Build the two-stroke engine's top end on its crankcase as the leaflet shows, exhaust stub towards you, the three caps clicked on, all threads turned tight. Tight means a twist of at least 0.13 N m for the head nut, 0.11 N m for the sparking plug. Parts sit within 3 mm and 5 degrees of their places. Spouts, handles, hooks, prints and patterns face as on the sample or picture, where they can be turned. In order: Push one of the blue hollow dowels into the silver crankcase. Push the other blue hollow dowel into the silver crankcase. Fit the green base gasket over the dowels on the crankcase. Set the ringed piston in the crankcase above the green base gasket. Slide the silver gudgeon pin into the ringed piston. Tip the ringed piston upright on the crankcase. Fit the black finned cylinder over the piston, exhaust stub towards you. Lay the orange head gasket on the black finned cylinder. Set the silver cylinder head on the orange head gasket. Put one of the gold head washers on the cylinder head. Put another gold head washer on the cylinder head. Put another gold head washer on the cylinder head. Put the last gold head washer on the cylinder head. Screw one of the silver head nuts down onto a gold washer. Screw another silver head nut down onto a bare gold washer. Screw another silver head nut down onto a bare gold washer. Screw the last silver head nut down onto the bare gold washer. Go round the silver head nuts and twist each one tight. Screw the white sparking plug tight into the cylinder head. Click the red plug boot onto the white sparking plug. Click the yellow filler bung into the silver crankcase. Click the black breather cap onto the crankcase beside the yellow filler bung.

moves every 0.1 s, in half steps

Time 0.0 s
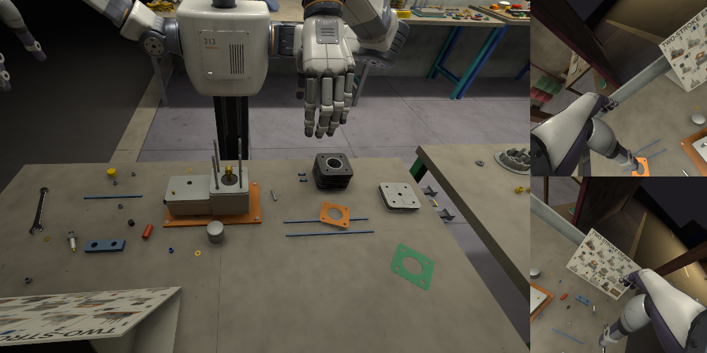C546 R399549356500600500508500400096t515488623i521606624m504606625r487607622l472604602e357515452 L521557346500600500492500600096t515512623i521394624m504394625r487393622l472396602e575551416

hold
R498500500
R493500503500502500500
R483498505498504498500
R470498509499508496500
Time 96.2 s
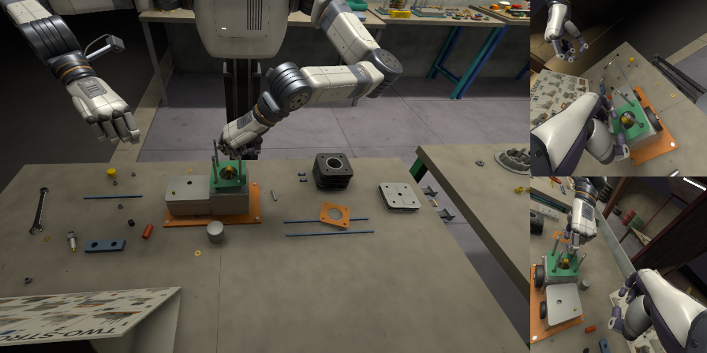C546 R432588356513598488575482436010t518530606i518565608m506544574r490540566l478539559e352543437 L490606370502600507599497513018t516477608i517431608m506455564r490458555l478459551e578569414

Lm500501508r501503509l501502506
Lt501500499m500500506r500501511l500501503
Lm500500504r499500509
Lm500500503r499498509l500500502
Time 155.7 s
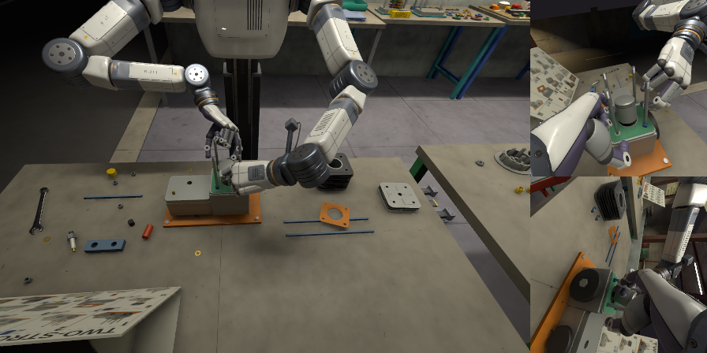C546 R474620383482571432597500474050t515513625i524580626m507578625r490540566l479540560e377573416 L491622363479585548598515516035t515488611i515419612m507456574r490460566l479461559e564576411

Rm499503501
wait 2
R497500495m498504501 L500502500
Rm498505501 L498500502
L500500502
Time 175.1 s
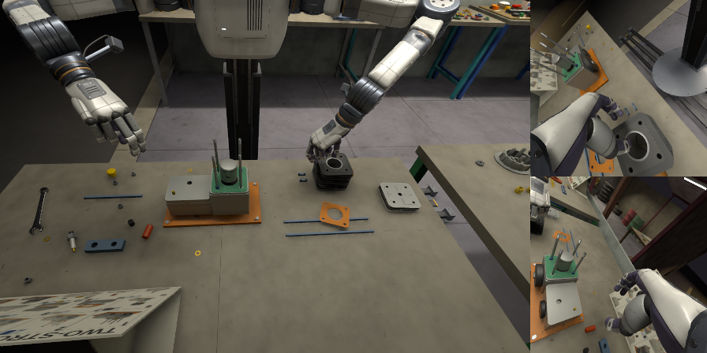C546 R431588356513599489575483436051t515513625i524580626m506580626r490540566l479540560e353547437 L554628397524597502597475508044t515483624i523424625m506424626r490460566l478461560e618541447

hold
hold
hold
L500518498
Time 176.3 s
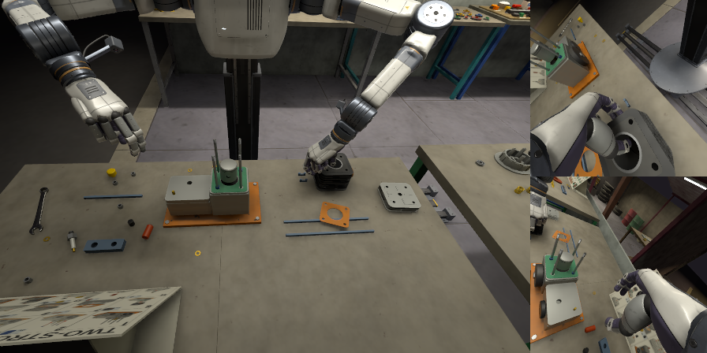C546 R431588356513599489575483436051t515513625i524580626m506580626r490540566l479540560e353547437 L554642397525597502596475507044t515483624i523424625m506424626r490460566l478461560e615548443

hold
hold
hold
Lt500494500i500505500m500506500
hold
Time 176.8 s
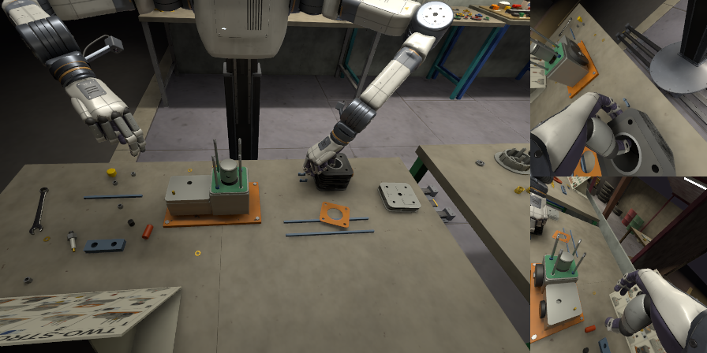C546 R431588356513599489575483436051t515513625i524580626m506580626r490540566l479540560e353547437 L554643397525597501596475507041t515482624i523425625m506425626r490460565l478461560e615548443

Li500505500m500506500
Lt500496500i500505500m500506500
Lt500496500i500505500m500506500
Li500505500m500506499
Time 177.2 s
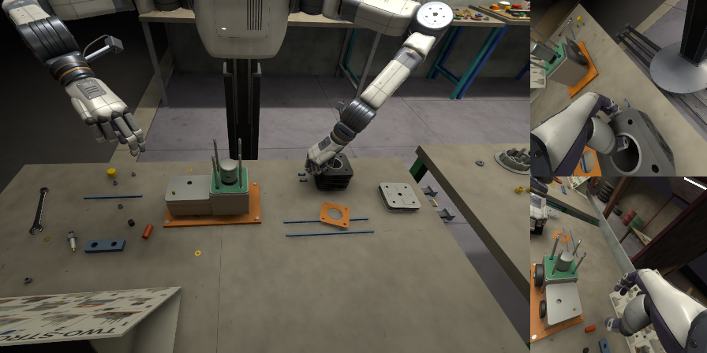C546 R431588356513599489575483436051t515513625i524580626m506580626r490540566l479540560e353547437 L554643397525597501596475507028t516475624i523432625m506433626r490460565l478461560e615548443

Lt499496500i500505500m500501499
Lt500494498i500503499m500505498
Lt502479494i499510497m500512496r500499498l501500498
Lt504466486i498517494m499519492r500500497
Lt504462483i497519493m499520491r500500497l501500497
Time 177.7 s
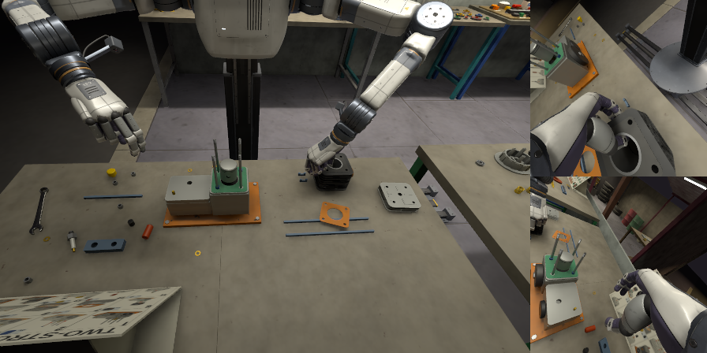C546 R431588356513599489575483436051t515513625i524580626m506580626r490540566l479540560e353547437 L554643397525597502597475507023t515472624i524435625m506435625r490460563l479461558e615548443

L502500500500500498500t504462483i497519493m499521491r500500497
Lr500500497l501500497
Lr500500497
Lr500500497l500500498
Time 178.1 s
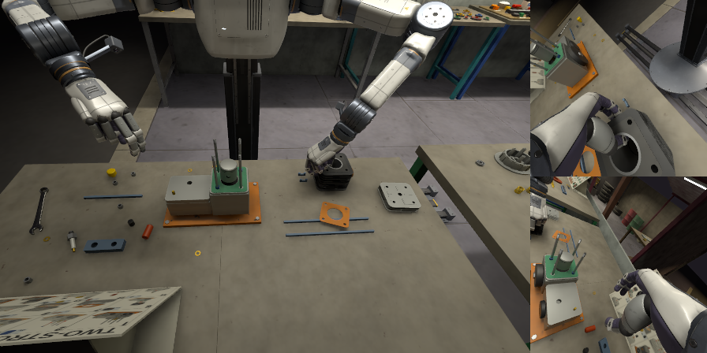C546 R431588356513599489575483436051t515513625i524580626m506580626r490540566l479540560e353547437 L554643397525597502597475506022t515472624i523435625m505435625r491460560l480461554e615548443

L500498498r500499497l500500498
L500494498
L500488498m500521490r499499498l500499498
L500480498e502486500
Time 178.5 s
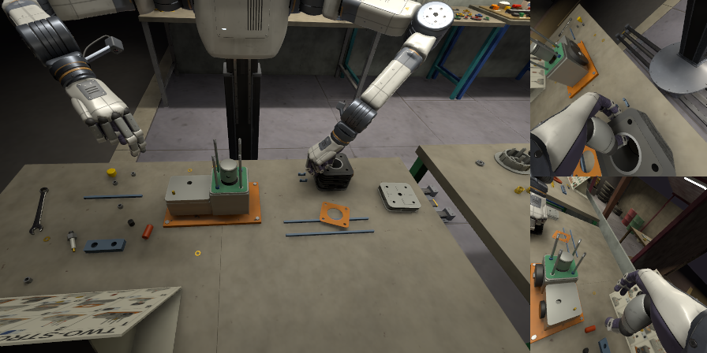C546 R432588355513599489575483436051t515513625i524580626m506580626r490540566l479540560e353547437 L554642397525597502597475507022t515472624i522434625m505435626r490459557l479460552e615548444

L494464497498496498500e502480500
L483448493498490498500r500498499l500499499e502472498
L468434484498482498500
L451420477500472498500
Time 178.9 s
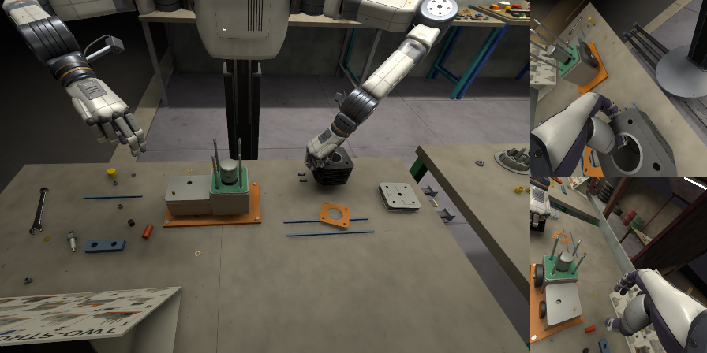C546 R432588355513599489575483436051t515513625i524580626m506580626r490540566l479540560e353547437 L550633395524597504596476516023t516472624i522434625m505435626r490457556l478459551e616544444

L444418471501466496500
L443424469501464496500
L446430472501466496500
L444430471501464496500
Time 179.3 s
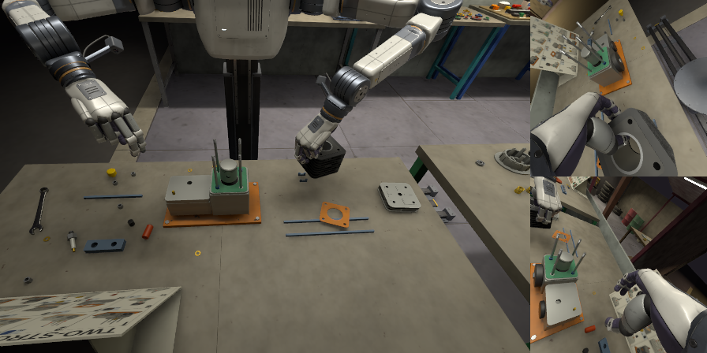C546 R432588355513599489575483436051t515513625i524580626m506580626r490540566l479540560e353547437 L539619389522597510589476540023t516472624i522434625m505435626r490457556l478459551e613539438

L444428471503464496500
L444430471503464496500e467464457
L446430472501464496500e461460456
Re500494500 L447428470500464498500e459458458
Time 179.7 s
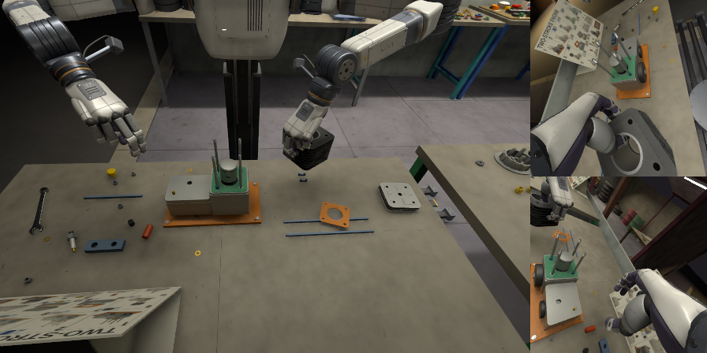C546 R432588355513599489575483436051t515513625i524580626m506580626r490540566l479540560e353547437 L528606382519597515575476561023t516472624i522434625m505435626r490457556l478459551e607533430

L446430472502464498500e461462460
L446430472503464496500e453464457
L446430472503464496500e449460458
L446428472502464498500e446456462
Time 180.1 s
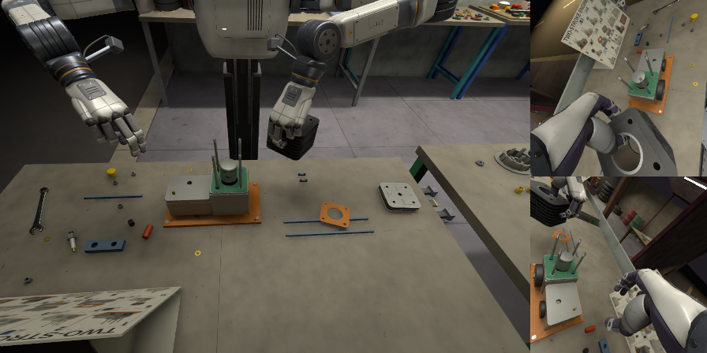C546 R432588355513599489575483436051t515513625i524580626m506580626r490540566l479540560e353546437 L516593376514597520557476578023t516472624i522434625m505435626r490457556l478459551e598526423

L446430474502464498500e447456466
L446430474502464498500e443456467
L448430472502466498500t502462483l500499500e437456468
L446428472502466498500e434454471
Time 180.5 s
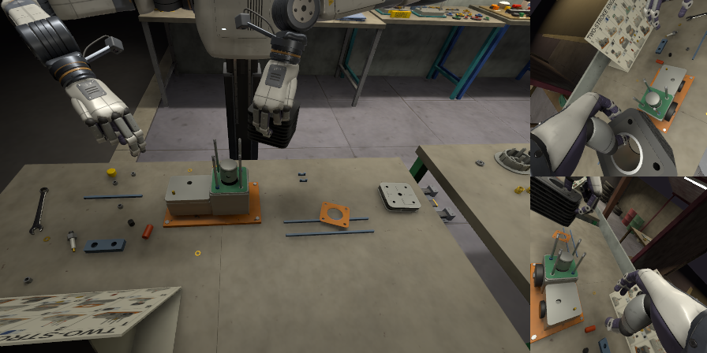C546 R432588355513599489575483436051t515513625i524580626m506580626r490540566l479540560e353546437 L505580370508597523535476590023t516472624i522434625m505434626r490457556l478458551e587517416

L444438471502464498500e430458473
L442452471502462498500e424466472
L439474468504462499500e418480469
L433498465504464499500e413494466
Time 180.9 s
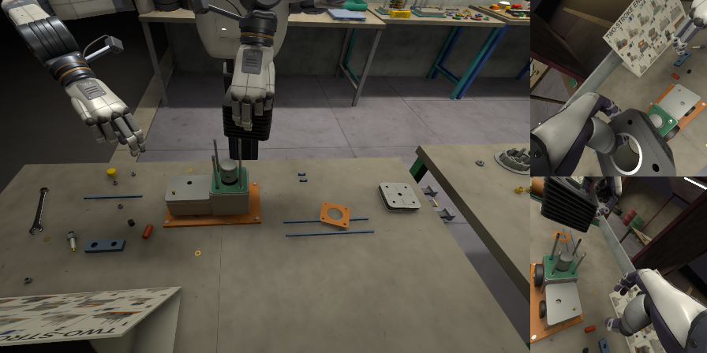C546 R432588355513599489575483436051t515513625i524580626m506580626r490540566l479540560e353546437 L492574364502597525509475596023t515472624i523434625m505434626r490457556l478458551e573511410

L437514468502468498500e416502470
L450520474502472500500e431508477
L468514484502482500500e454510485
L487508494502492500500e477508492
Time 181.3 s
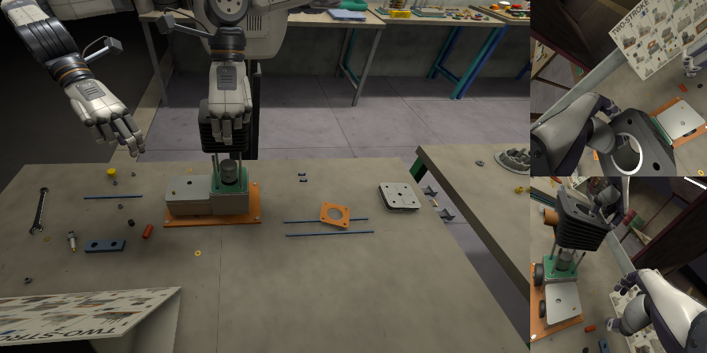C546 R431588355513599489575483436051t515513625i524580626m506580626r490540566l479540560e353546437 L483579359498597524493476597023t516472624i522434625m505435626r490457556l478458551e558512405

L500502500e492506497
L504496503504500501500e500500500
hold
hold
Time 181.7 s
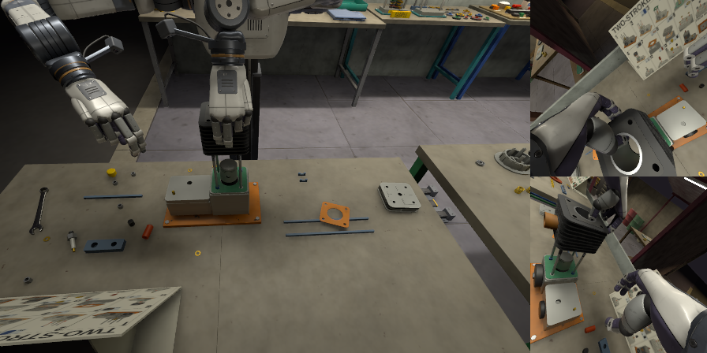C546 R432588355513599489575483436051t515513625i524580626m506580626r490540566l479540560e353546437 L483580358498597524492476597023t515472624i522434625m505434626r490457556l478458551e558513405

hold
L500490502504500501500
L500492502506500501500
L500502502508502501500
